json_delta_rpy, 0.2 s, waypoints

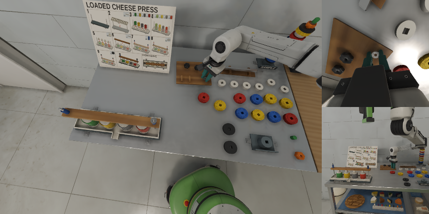R 754 -224 20, 0 0 -100, -97 -24 0, 22. Base. Head -24 69. Camera 493 172 583, 33 -15 -93, -41 -91 0

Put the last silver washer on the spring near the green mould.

{"arm": {"position": {"x": -0.2, "y": -1.0, "z": 6.6}, "rotation": {"roll": -0.1, "pitch": 0.0, "yaw": 0.0}, "grip": 0.17}, "base": {"forward": 0.0, "left": -0.1, "turn_left": 0.0}}
